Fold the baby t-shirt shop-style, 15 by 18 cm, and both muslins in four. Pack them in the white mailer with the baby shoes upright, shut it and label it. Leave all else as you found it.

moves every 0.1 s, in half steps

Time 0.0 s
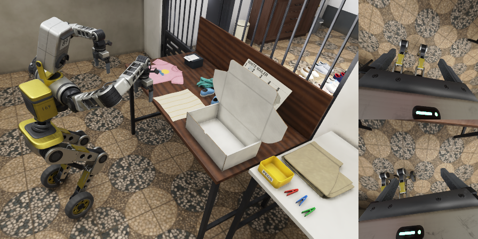C540 R465714548500600500574500433110e436669483 L394709608500600500574500433110e334667646

hold
B500500506
B500500521
B500500538
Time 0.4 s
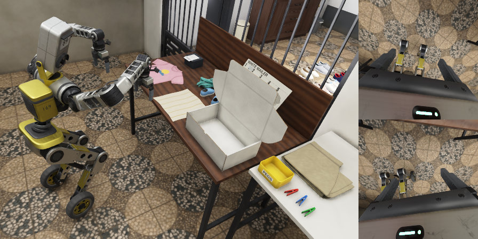C540 R464714554500600500577500436110e437669486 L391709610500600500577500436110e331666646

R500500503 L499500502 B500500549
R500500503 L499500502 B500500551
B500500543
B500500526
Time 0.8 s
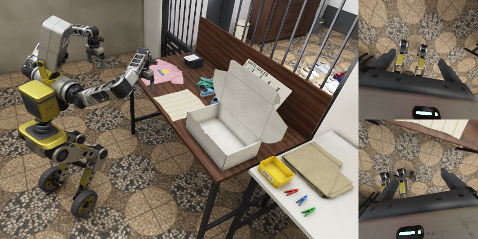C540 R462714571500600500584500446110e445669502 L383709618500600500584500446110e317667645

B502500508
R501500496 L501500498 B508500499
B516500499
B526500500
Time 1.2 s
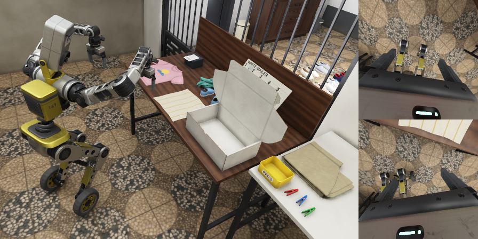C540 R464714575500600500585500447110e447670506 L383709621500600500585500447110e317667647

B535500500
B543500500
B550500501
B556500501
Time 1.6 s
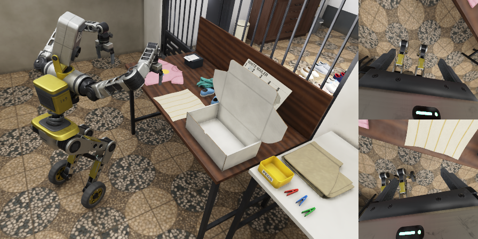C540 R475714593500600500585500447110e457670521 L394709639500600500585500447110e327667663

B561500501
B564500500
B567500500
B568500501
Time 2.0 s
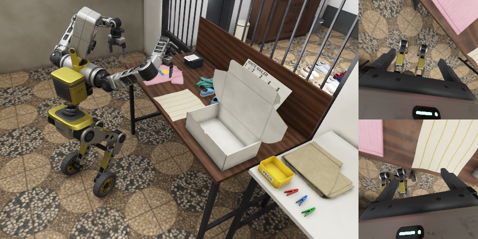C540 R490714618500600500585500448110e472670545 L410709663500600500585500447110e341667686

B568500501
B567500501
B565500500
B561500500
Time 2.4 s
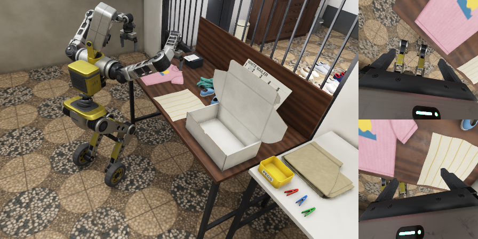C540 R504714640500600500585500448110e487670571 L423709686500600500585500448110e357667712

B556500500
B550500501
B544500501
B536500500
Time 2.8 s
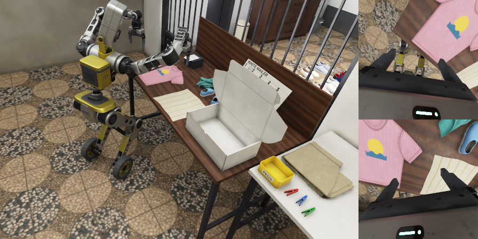C540 R516714660500600500585500448110e499670590 L435709705500600500585500448110e369667731

B527500500
B518500500
B509500500
B502500496
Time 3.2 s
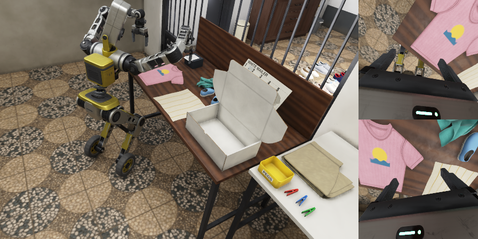C540 R520714667500600500585500448110e504669598 L439709713500600500585500448110e373667738

B499500485
B500500469
L501500498 B500500454
R501500498 B500500443
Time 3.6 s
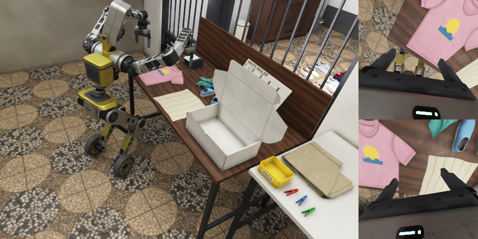C540 R522714656500600500581500441110e500670588 L445709708500600500581500441110e381667739

R500500497 L503500497 B500500435
B501500431
B501500430
B500500432
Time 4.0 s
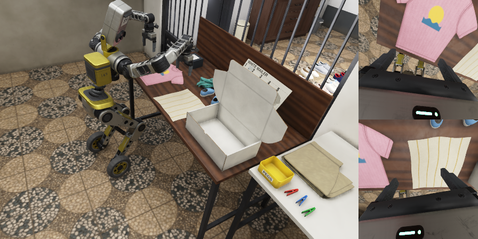C540 R522714629500600500567500425110e487670567 L458709695500600500567500425110e402667739

B500500439
B500500449
L499500502 B500500462
B500500476
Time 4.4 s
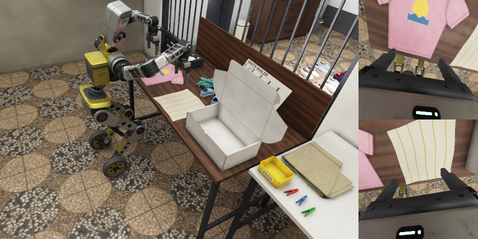C540 R518714607500600500553500415110e473670553 L466709683500600500553500415110e418667736

hold
R500500503 L500500503
hold
hold
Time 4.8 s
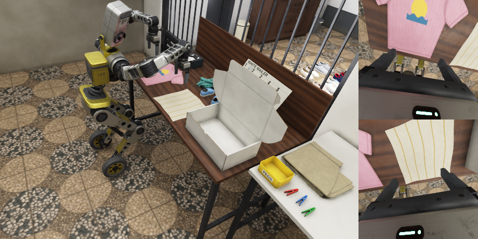C540 R518714607500600500553500415110e472670552 L466709683500600500553500415110e419667736

hold
R500498500 L500498500
R500490500e500490500 L500490500e500490500
R500478500e500476500 L500476500e500476500
R500464500e500464500 L500464500e500464500
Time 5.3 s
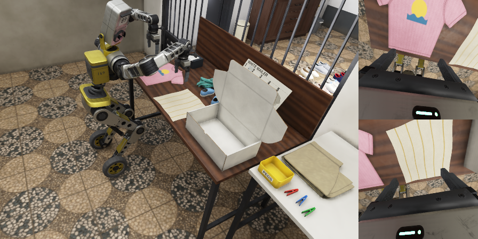C540 R518710607500600500553500415110e472667552 L466705683500600500553500415110e419664736

R500452500e499456502 L500454500e500458497
R500448500e499456502 L500450500e500456497
R500456500e500458500 L500454500e500458500
R500460500e500458500 L500458500e500458500
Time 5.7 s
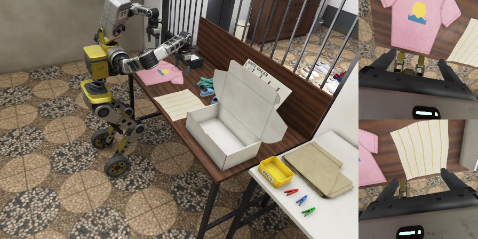C540 R518700606500600500553500415110e472657552 L466695683500600500552500415110e419655736

R500460500e500458500 L500460500e500458500
R500458500e500458500 L500460500e500458500
R500458500e500458500 L500458500e500458500
R500460500e500460500 L500458500e500458500
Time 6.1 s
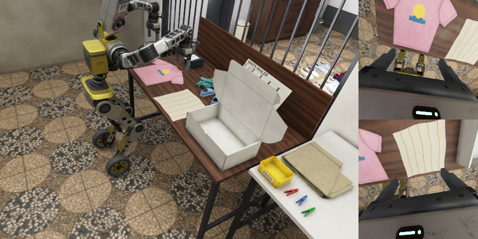C540 R518690606500600500553500415110e472648552 L466685683500600500553500415110e419645736

R500466500e501462498 L500464500e500462503
R500478500e503470497 L500478500e502468504
R500492500
hold
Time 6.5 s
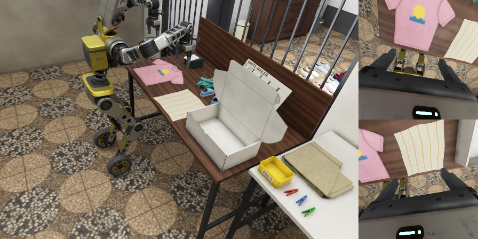C540 R518687606500600500553500415110e472642552 L466682683500600500553500415110e419639736

hold
hold
L500498500
hold
R500500497500502500500
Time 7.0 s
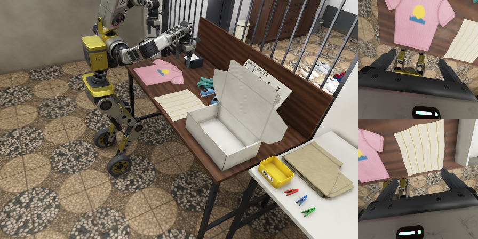C540 R518687606500600500552500415110e472642552 L466681683500600500553500415110e419639736

R501504490502506501500
R501512480503512503500
R504518471503518505500
R503526466503522508500
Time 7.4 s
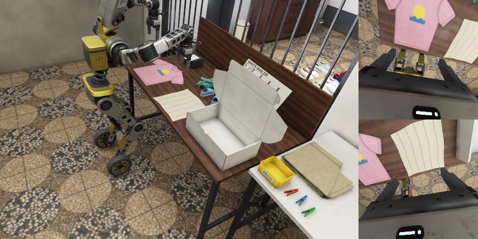C540 R519689602497600502543503410110e472646549 L466681683500600500553500415110e419639736

R500534463503526508500
R497542461505530510500
R494550461507532514500
R493562468506532518500
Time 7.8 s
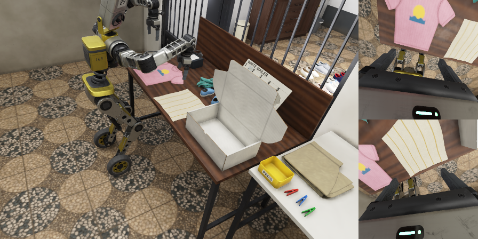C540 R518700593489599508521510403110e471657542 L466681683500600500553500415110e419639736

R491570477504532520500
R486576488503532521500e506576484
R482582503500530524500e514584493
R477586520498526527500e523590507
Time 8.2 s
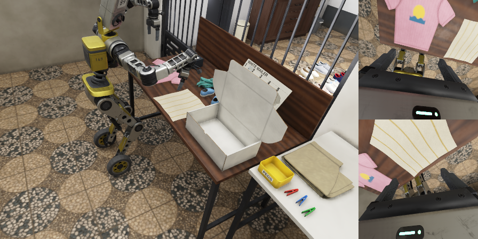C540 R515715591477596514498514401110e473674539 L466681683500600500553500415110e419639736

R476584540498522527500e532594518
R474580557493516526500e538590533
R476570574490508523500e548586552
R480562591491500519500e550572562
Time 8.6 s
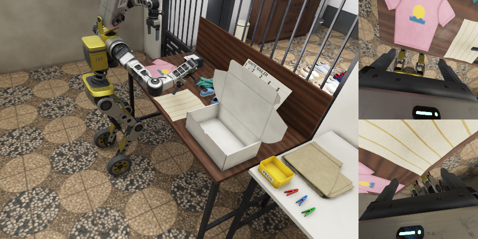C540 R510732603460591513484507402110e481694546 L466681683500600500553500415110e419639736

R488552609500492513500e554560576
R498540625509486505500e556544585
R507528636516480500500e555528592
R510516638518474497500e552510598
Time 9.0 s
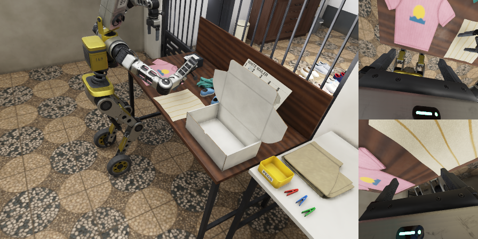C540 R509741630453588512493510401110e493704565 L466681683500600500553500415110e419639736

R508508637517472493500e548492600
R507502633513472488500e541480599
R505496623510472482500e536470600
R507492612507474480500e528458596
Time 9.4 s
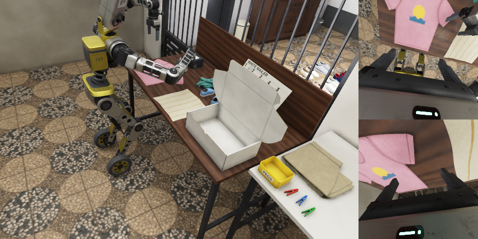C540 R510742659458590510516518403110e503700588 L466681683500600500553500415110e419639736

R509488600504476477500e519452588
R511484589501476474500e512448584
R511482579499478473500e506446579
R513480567499482473500e501444567
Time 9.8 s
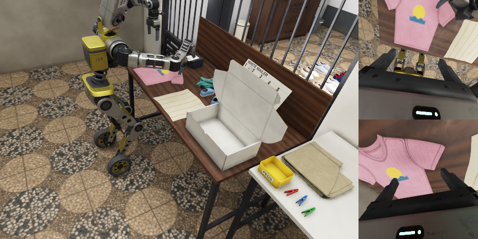C540 R512739679474596504537514408110e506689607 L466681683500600500553500415110e419639736

R517478557498484475500e494450556
R518476547498486477500e492454549 Le500494500
R517478538500488479500e492456540
R515482529499492480500e491464529
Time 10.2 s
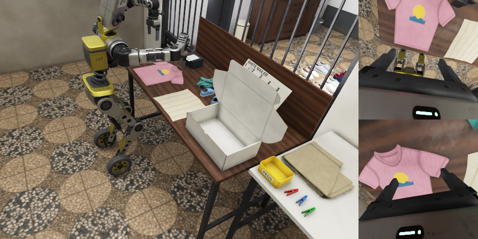C540 R516734690493600501549504413110e504678619 L466681683500600500553500415110e419639736

R513484522497494485500e492476525
R510488516499496489500e494484516
R505494510e496488507
hold
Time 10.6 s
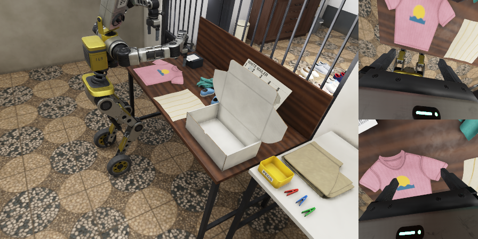C540 R517732693500600500551500414110e503674623 L466681683500600500553500415110e419639736

R500498500500498500500
hold
hold
R500512503500500500492 L494536489500500500492
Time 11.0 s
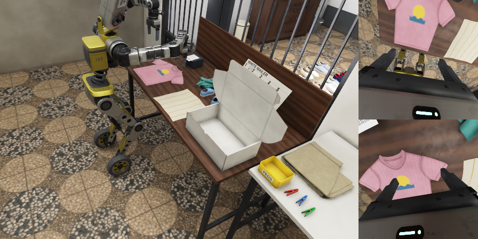C540 R518732693500600500552500415108e503674623 L466682683500600500553500415110e419639736

R500524506500500500484 L490572478500500500484
R501528508 L488584477
R502528507500500500491 L487582475500500500475
R500526506 L487584475
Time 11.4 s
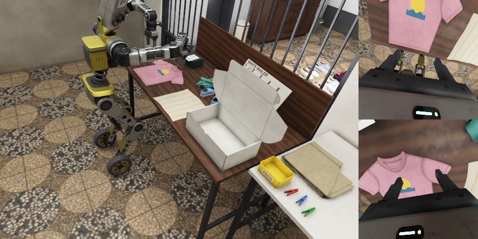C540 R518737695500600500552500415085e502677624 L464698678500600500552500415087e423645737

R500526506500500500492 L488584474500500500490e521524494
R502528507 L488582474e522522490
R502528507500500500492 L487582475500502500492e525526490
R500526506 L487582475e526530488
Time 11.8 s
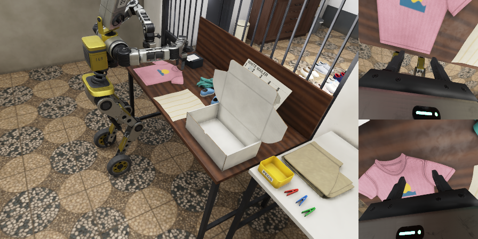C540 R518744696500600500552500415069e502680626 L461719672500600500552500414069e428650735

R500526506500500500491 L487582475498500499492e527532484
R502526507 L487582475e528534480
R502526507501500498492 L488582477500500500492e530536478
R500528506 L487584475e529538475
